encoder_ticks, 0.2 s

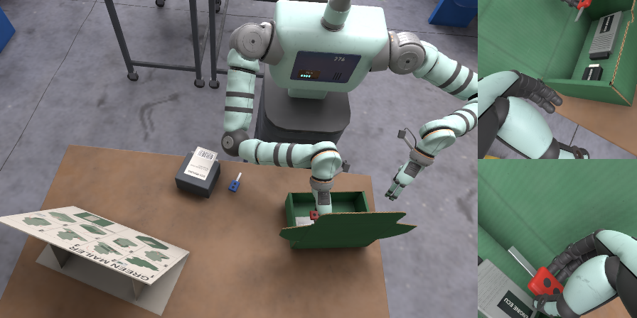R joints 53 15 -43 102 57 -121 96, 500 7 115, 0 0 -100, 100 10 0, 24, tips 13 19 105, 18 55 106, 3 55 106. L joints 22 75 -21 135 79 -74 50, 398 243 135, 0 0 -100, -87 50 0, 56, tips 13 -5 104, 17 -73 105, 3 -73 105. Torso joints 251. Base. Camera 867 -256 1023, -52 1 -86, -5 100 4
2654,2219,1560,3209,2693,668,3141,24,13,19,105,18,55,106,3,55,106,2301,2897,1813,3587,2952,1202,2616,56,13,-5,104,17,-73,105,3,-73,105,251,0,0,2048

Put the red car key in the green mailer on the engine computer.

2654,2219,1560,3209,2693,667,3141,9,13,29,103,18,50,104,3,50,104,2300,2898,1814,3588,2953,1203,2616,56,13,-5,104,18,-73,105,4,-73,105,251,0,0,2048
